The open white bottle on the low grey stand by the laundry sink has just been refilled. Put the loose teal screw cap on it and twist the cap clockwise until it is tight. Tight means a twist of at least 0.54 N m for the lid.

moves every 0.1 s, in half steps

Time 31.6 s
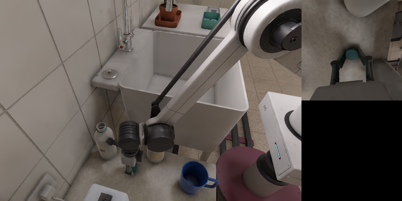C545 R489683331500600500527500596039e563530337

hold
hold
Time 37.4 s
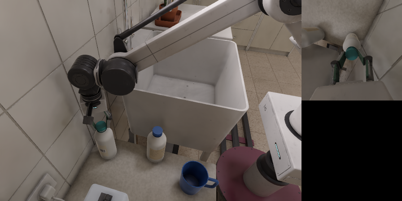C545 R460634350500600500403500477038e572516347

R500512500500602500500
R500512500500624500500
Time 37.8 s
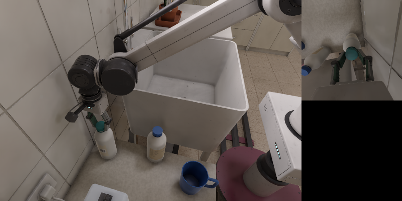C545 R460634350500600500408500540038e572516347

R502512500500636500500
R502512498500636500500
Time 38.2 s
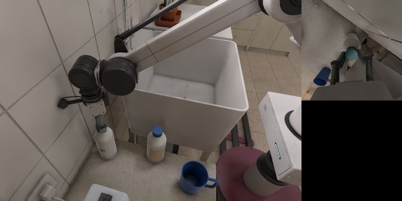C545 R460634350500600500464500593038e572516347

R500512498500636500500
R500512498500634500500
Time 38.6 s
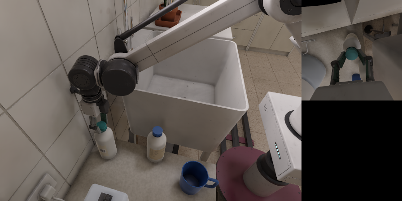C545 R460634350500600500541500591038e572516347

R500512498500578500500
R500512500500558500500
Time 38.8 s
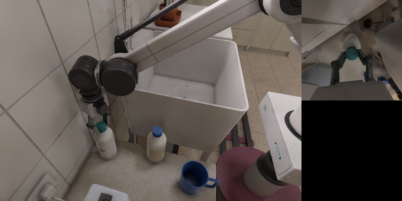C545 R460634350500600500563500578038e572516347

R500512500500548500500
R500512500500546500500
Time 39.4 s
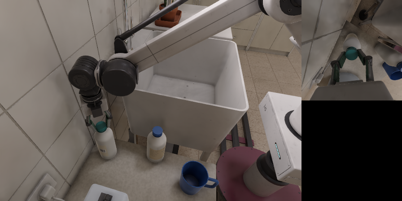C545 R460634350500600500594500533038e572516347

R500512498500624500500
R500512500500590500500
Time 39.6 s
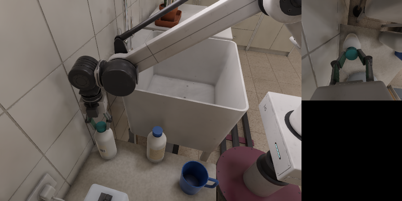C545 R460634350500600500600500497038e572516347

hold
R500512500500518500500
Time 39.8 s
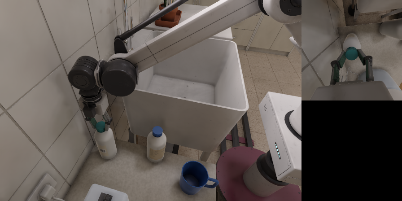C545 R460634350500600500597500478038e572516347

hold
hold
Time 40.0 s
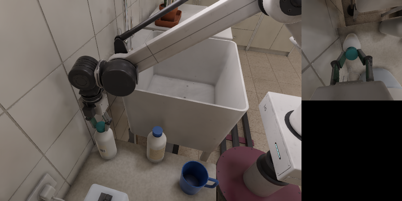C545 R460634350500600500597500476038e572516347

hold
R500506500
R500502500500500500513
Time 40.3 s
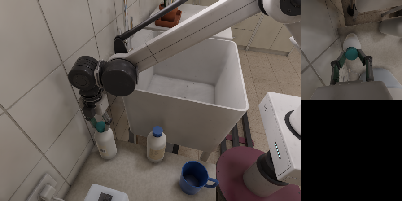C545 R460634350500600500597500476038e572516347

R500500500
hold
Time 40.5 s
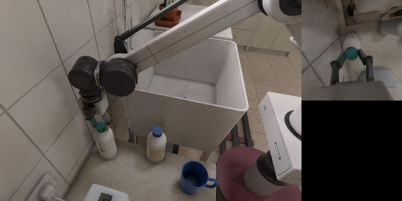C545 R460634350500600500597500476046e572516347

hold
R500498500500498500500
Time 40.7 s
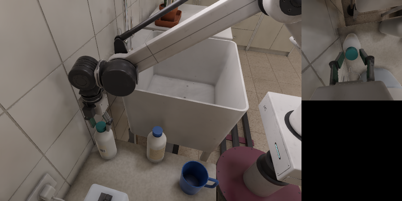C545 R460634350500600500597500476052e572516347

R500488500500486500500
R500476502500474500500
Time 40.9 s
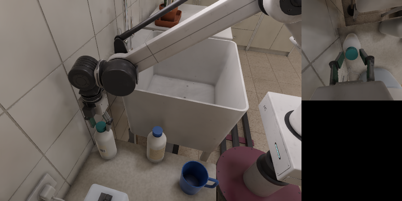C545 R460634350500600500597500478052e572516347

R500470502500464500500
R500474502500460500500
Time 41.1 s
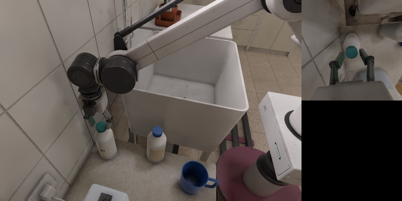C545 R460631350500600500599500487052e573515347

R500482500500460500500
R500490500500460500460
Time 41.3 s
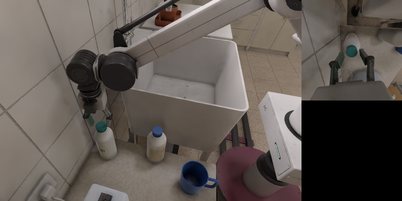C545 R460629350500600500600500500051e574514347

R500498500500460500460
R500502500500458500460
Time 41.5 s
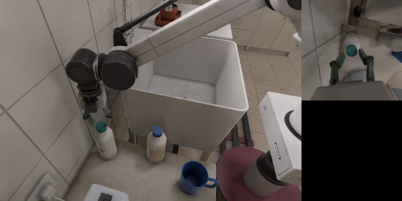C545 R460629350499600500599501512042e574514347

R500508500500458500460
R500510500500462500471
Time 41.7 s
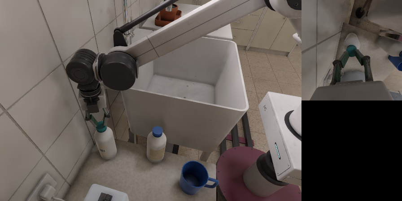C545 R460629350499600500597501524015e574514347

R500514500500474500500
R500518500
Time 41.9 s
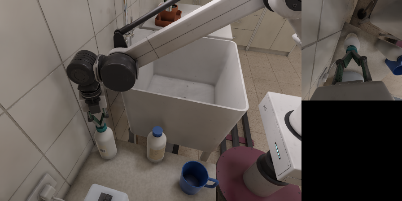C545 R460630350499600500594501533000e573514347

R498524500
R498528500
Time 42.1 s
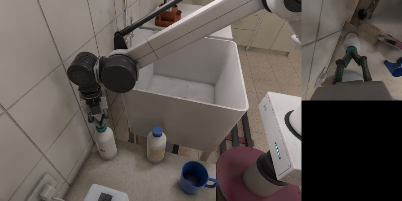C545 R460631350499600500594501535000e573515347

R496536501
R496542501
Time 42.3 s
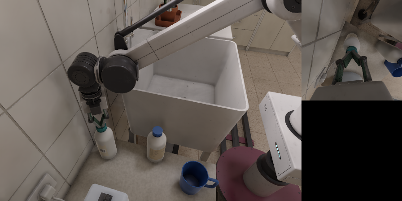C545 R460632350499600500594501535000e572515347

R496542501
hold
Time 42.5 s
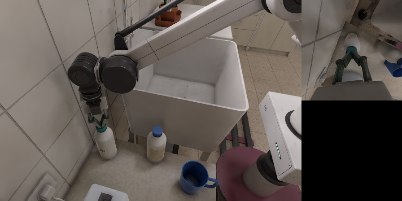C545 R460632350499600500594501535000e572516347

hold
R496548501500510498500
R496552501500528498500
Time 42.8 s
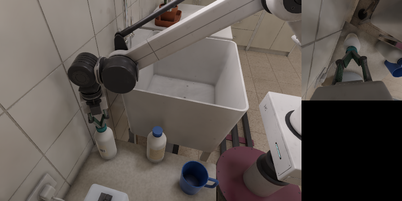C545 R460632350499600500594501534000e572516347

R494552501500562498500
R494554501500594498500
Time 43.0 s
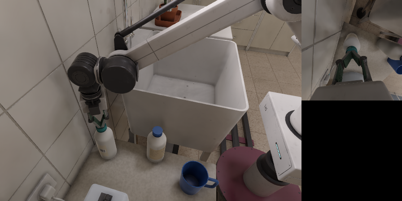C545 R460632350499600500598501521000e572516347

R494554501500616500500
R496554501500622500500
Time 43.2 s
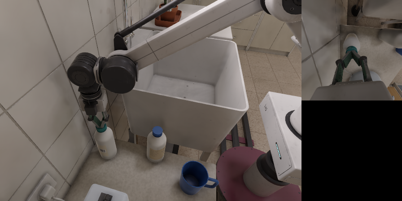C545 R460632350500600500599500489000e572516347

R496552501500614500500
R494552501500596498500
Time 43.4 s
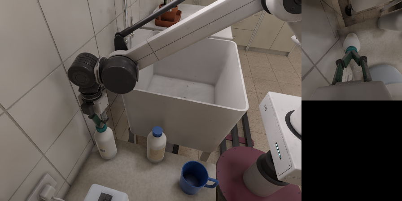C545 R460632350499600500590501457000e572516347

R494552501500566498500
hold
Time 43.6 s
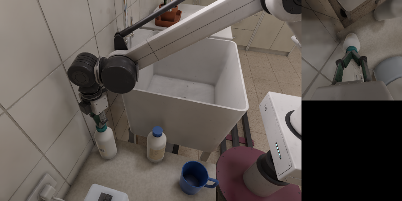C545 R460632350500600500579500439000e572516347

hold
hold
